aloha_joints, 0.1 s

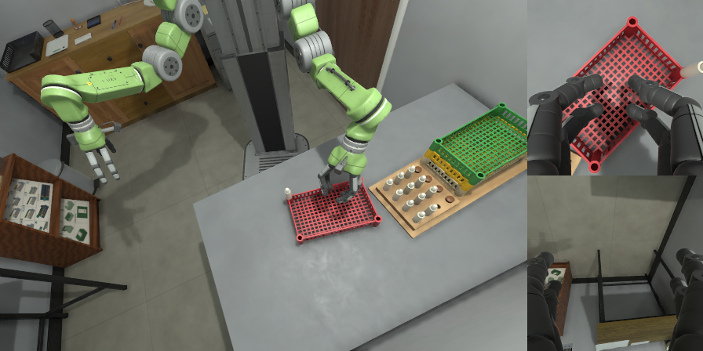R joints 34 -17 68 67 136 126 72, 469 -454 232, 25 -16 -96, 85 51 13, 126, tips 18 -74 147, 18 74 147, -18 74 147, -18 -74 147. L joints 20 -9 50 62 56 -103 70, 578 269 146, 41 -29 -87, -56 -83 1, 26, tips 18 21 147, 18 -21 146, -18 -21 146, -18 21 147. Torso joints 813. Base. Camera 882 189 807, -49 -17 -86, -2 98 -18
[0.350, -0.149, 0.865, 1.086, 0.983, -1.793, 1.222, 0.21, 0.018, 0.021, 0.147, 0.018, -0.021, 0.146, -0.018, -0.021, 0.146, -0.018, 0.021, 0.147, 0.589, -0.300, 1.192, 1.169, 2.373, 2.197, 1.252, 1.00, 0.018, -0.074, 0.147, 0.018, 0.074, 0.147, -0.018, 0.074, 0.147, -0.018, -0.074, 0.147, 0.813, 0.000, 0.000, 0.000]

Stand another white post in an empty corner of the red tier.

[0.423, -0.097, 0.840, 1.043, 0.910, -1.718, 1.271, 0.21, 0.018, 0.021, 0.147, 0.018, -0.021, 0.146, -0.018, -0.020, 0.146, -0.018, 0.020, 0.146, 0.589, -0.300, 1.192, 1.169, 2.372, 2.197, 1.253, 1.00, 0.018, -0.074, 0.147, 0.018, 0.074, 0.147, -0.018, 0.074, 0.147, -0.018, -0.074, 0.147, 0.813, 0.000, 0.000, 0.000]
